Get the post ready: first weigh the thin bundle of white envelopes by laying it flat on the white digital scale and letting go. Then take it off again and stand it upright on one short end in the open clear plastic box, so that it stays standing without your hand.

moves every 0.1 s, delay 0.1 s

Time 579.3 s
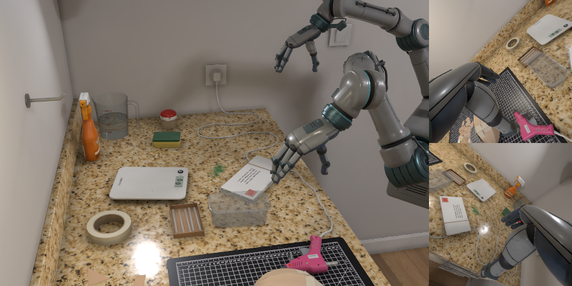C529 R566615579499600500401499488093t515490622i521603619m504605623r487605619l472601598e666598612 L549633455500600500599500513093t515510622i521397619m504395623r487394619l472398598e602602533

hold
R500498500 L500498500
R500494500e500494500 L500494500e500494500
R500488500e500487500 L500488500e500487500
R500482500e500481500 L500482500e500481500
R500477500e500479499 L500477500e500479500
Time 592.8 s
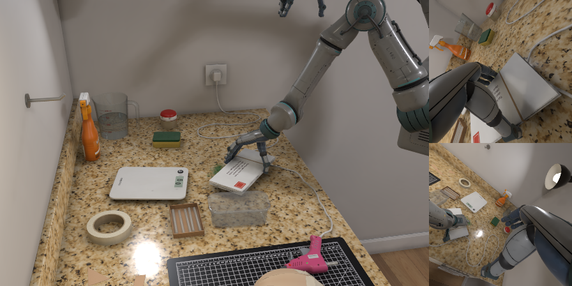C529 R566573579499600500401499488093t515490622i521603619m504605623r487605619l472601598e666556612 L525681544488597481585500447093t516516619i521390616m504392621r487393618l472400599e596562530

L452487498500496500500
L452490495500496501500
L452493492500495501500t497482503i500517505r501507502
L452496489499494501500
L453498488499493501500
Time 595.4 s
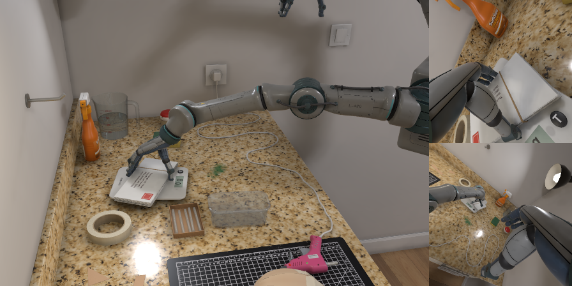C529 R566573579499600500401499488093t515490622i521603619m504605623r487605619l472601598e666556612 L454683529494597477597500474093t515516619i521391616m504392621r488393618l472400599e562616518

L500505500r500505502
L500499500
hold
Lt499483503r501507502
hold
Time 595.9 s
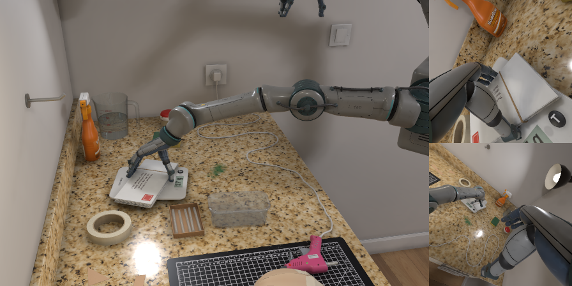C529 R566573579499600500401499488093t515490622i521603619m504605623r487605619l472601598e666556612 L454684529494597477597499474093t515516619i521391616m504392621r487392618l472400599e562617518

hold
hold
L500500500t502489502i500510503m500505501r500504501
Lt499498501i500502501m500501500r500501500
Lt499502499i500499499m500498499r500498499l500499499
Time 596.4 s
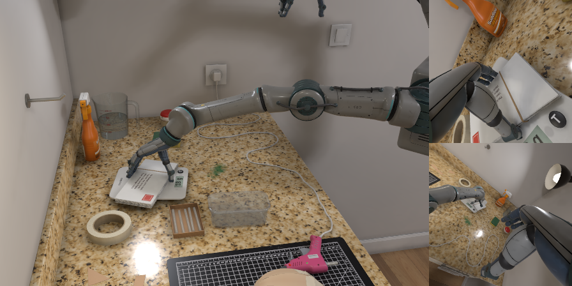C529 R566573579499600500401499488093t515490622i521603619m504605623r487605619l472601598e666556612 L454684529494597477597500474093t516517619i521391616m504392621r488393618l472400599e562616518

Lt497503498i500497498m500496498r500496498l500497498
Lt500505496i500494495m500494496r500496498l500492494
Lt501511494i500489491m500489492r500489493l499485487
Lt500508495i500492493m500490493r500491494l499487489
Lt499503498i500496497
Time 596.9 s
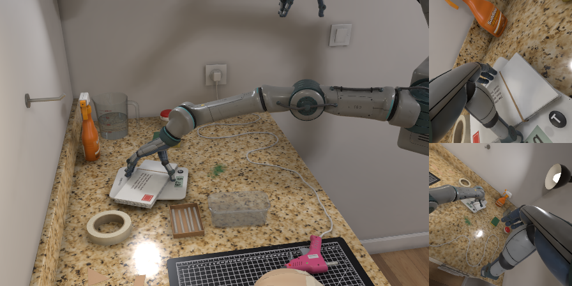C529 R566573579499600500401499488093t515490622i521603619m504605623r487605619l472601598e666556612 L454684529494597477597500474093t516524616i522383611m504384616r488386615l472391593e562616518

Lt499500499r500496497
hold
L500499500i500501500r500498498
L500493500
L501488500
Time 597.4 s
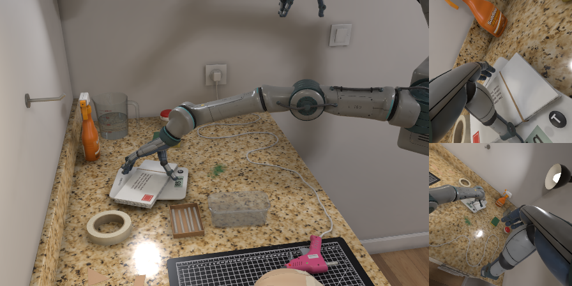C529 R566573579499600500401499488093t515490622i521603619m504605623r487605619l472601598e666556612 L454684529494597477597500474093t515528613i522379608m504378612r487378609l471383586e562616518

L501488500499500501500
L501490500
L500494500
hold
hold
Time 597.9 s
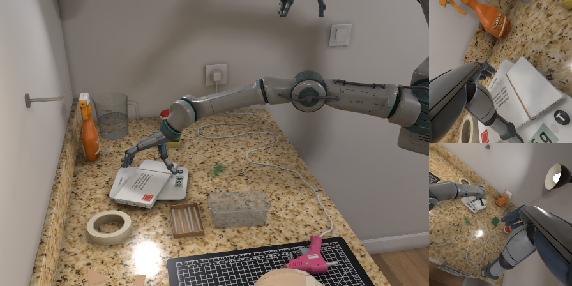C529 R566573579499600500401499488093t515490622i521603619m504605623r487605619l472601598e666556612 L454678529493597476597500474093t515529613i522380608m504378612r487378608l471383586e563611518

hold
hold
hold
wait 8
L500504500501500500500
L500508500
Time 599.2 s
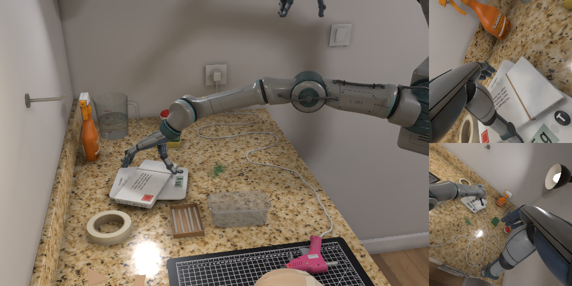C529 R566573579499600500401499488093t515490622i521603619m504605623r487605619l472601598e666556612 L454678529493597476597500474093t515529613i522380608m504378612r487378608l471383586e563611518

L500511499
L500512499500500499500
L500510500
L500508500
L500504500
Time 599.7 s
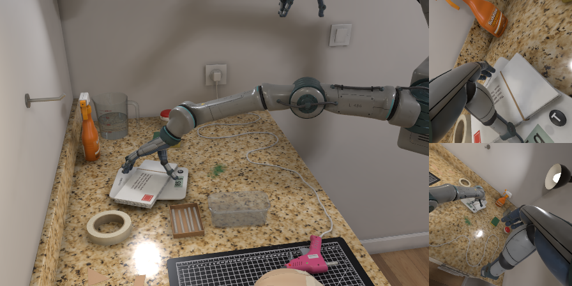C529 R566573579499600500401499488093t515490622i521603619m504605623r487605619l472601598e666556612 L454683529494597477597500474093t515529613i522380608m504378612r487378608l471383586e562615518

L500502500
hold
hold
Lt500498502i500504504m500506505r500505504l501505505
Lt500490507i500510508m500512509r500511508l501511510
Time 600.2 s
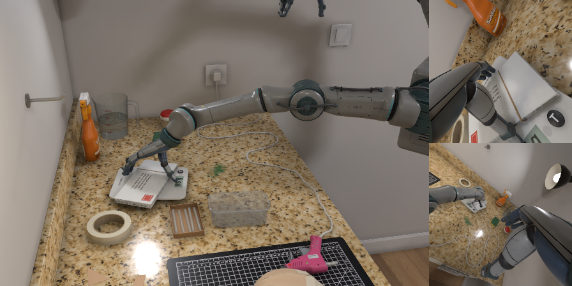C529 R566573579499600500401499488093t515490622i521603619m504605623r487605619l472601598e666556612 L454685529494597477597500474093t515528613i522380608m504378612r487378608l471383586e562617518

Lt500487506i500511508m500513508r500511508l501511509
Li500513507m500509505r500512507l500510507
Lt500501500i500502501r500506503
Lt500499500i500505502m500503500r500505502l500503502
Lr501500500
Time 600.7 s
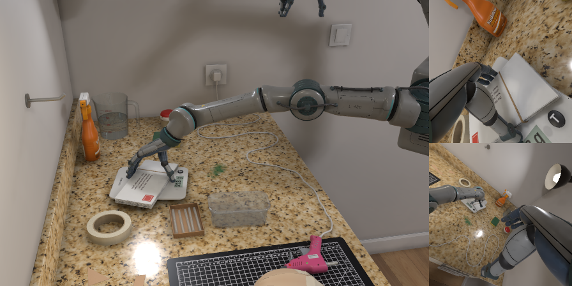C529 R566573579499600500401499488093t515490622i521603619m504605623r487605619l472601598e666556612 L454684529494597477597500474093t515521618i521390616m504391621r487392618l472398598e562616518

Lt500495502i500508504m500506502r500501500l500503502
Lt500490503i500509504m500507503
L500501500500500500500t500489503i500510504m500507503l500503502
Lt500488502i499512504m500507501r500499500l500503501
Lt500488502i499513504m500508501
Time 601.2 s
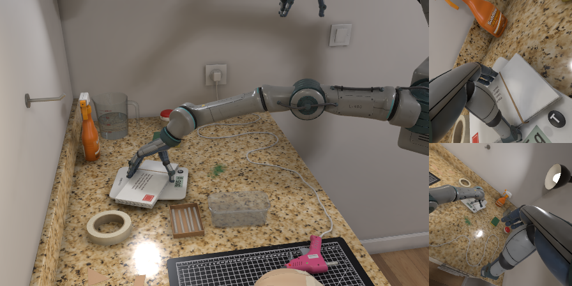C529 R566573579499600500401499488093t515490622i521603619m504605623r487605619l472601598e666556612 L454684529493597477597500474093t515519618i522391617m504393622r488393618l472401600e562616518

Lt500487503i499514505
Lt501486503r500502501
L500501499t501485503i500515505m500509501
L500494499t500484503i500516505r500502501
L500484499t500483503i500517505m500510502r500503501
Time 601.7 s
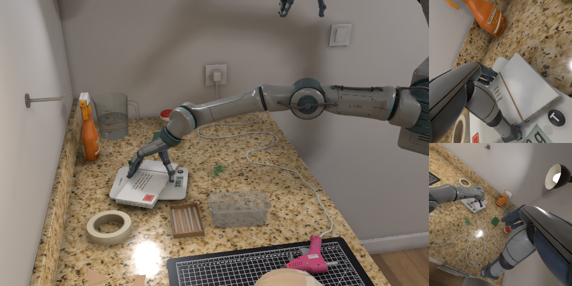C529 R566573579499600500401499488093t515490622i521603619m504605623r487605619l472601598e666556612 L454684529494597477597500474093t516517619i521391617m504393622r488393618l472403601e562616518

L506472495502501501500t497482503m501511502
L515467488504502500500t497481503i500519506r500504501
L525466477508504498500
L532471470511505496500
L533475469514506495500t496481503m500512502r500502501
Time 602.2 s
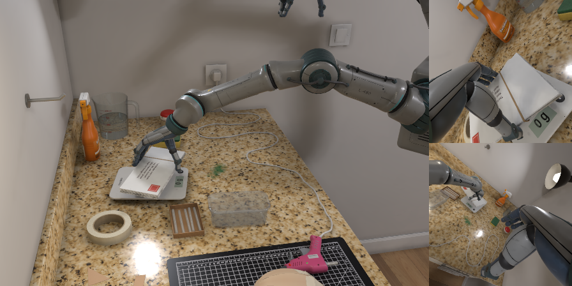C529 R566573580499600500401499488093t515490622i521603619m504605623r487605619l472601598e666556612 L462669522494599486595501470093t517517620i522391617m504393622r488393618l472403601e566594510

L531477470516506493500
L527478474516505491500
L524478477516504491500i500517505r500504501
L522477478516503491500
L519478479515502490500t496482502m500511501
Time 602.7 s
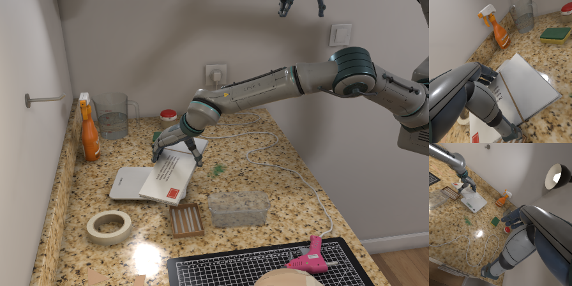C529 R566573579499600500401499488093t515490622i521603619m504605623r487605619l472601598e666556612 L477658510505599513592500462093t515517620i522391617m504393622r488393619l472403601e576584479

L517479480516502489500i500518506r501503501
L516480481516501490500
L515481482516499490500i499520506m500513502
L515482483515498490500t498482503i499518506
L515483484515497490500
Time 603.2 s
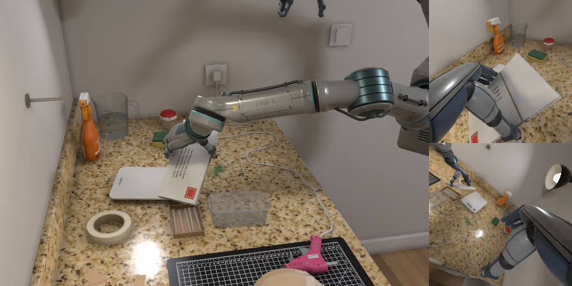C529 R566573579499600500401499488093t515490622i521603619m504605623r487605619l472601598e666556612 L487646502522588541591496459093t514516620i522391617m504393622r488392618l472403601e582590465

L515485485515497490500e507504490
L515489487515496491500e506488501
L516490487516495492500e506479508
L516491488515493493500t499482503m500512502r500504501e506478510
L516493489515492494500e506479511
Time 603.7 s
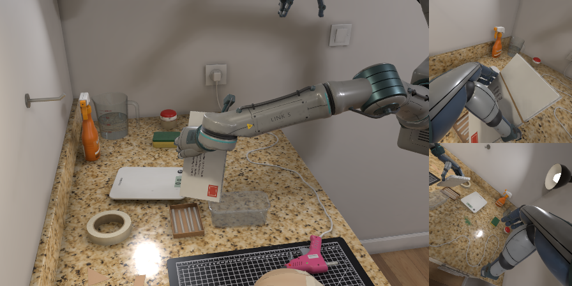C529 R566573579499600500401499488093t515490622i521603619m504605623r487605619l472601598e666556612 L497638494532565569593492465093t514517620i522391617m504393622r488393618l472403601e586587462

L517495490515491495500e506479511
L517497490515490496500e507480511
L518498490515489498500e508481511
L519499491514488499500e508482511
L520500492512487500500e509482512
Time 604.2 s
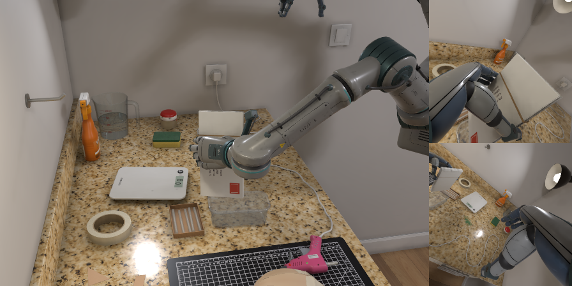C529 R566573579499600500401499488093t515490622i521603619m504605623r487605619l472601598e666556612 L506635489519542589598493482093t515517620i522391617m504393622r488393618l472403601e590576468

L521501493511486502500e509484512
L520501494509487503500t499483502i500517505m501511501r500503501e508487511
L517502495507488503500e507489509
L513502496505491502500e504492506
L510501498503494502500e503495504
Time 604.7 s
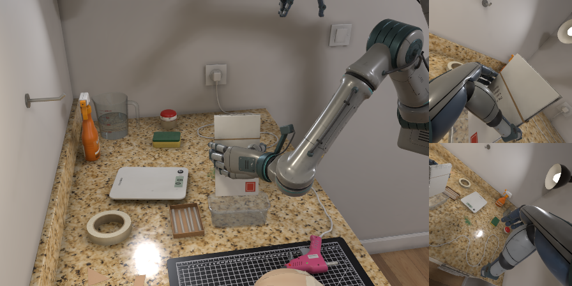C529 R566573579499600500401499488093t515490622i521603619m504605623r487605619l472601598e666556612 L515635486496527596600499504093t515517620i522391617m504393622r488393618l472403601e595567474

L505501499e502498502
Le500500501
hold
hold
L501507499502499500500e494504500
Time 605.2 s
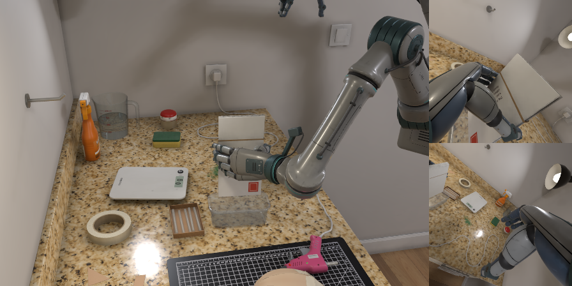C529 R566573579499600500401499488093t515490622i521603619m504605623r487605619l472601598e666556612 L518635486490524597600500510093t515517620i522391617m504393622r488393618l472403601e596566475

L501513498503499501500t498484502i499517505m500512502r500505502e488509500
L500519498e484513500
L500523498502500500500e483515501
L500522499e483514502
L500520500r500506502e485513503
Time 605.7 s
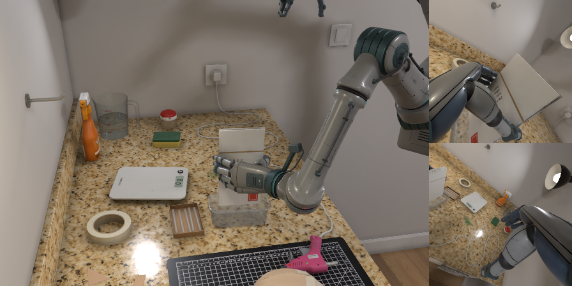C529 R566573579499600500401499488093t515490622i521603619m504605623r487605619l472601598e666556612 L518643485489521597599501511093t515517620i521391617m504393622r488393618l472403601e589571475

L500516501e488510503
L500511500e492508503
L500505500e496503502
hold
hold
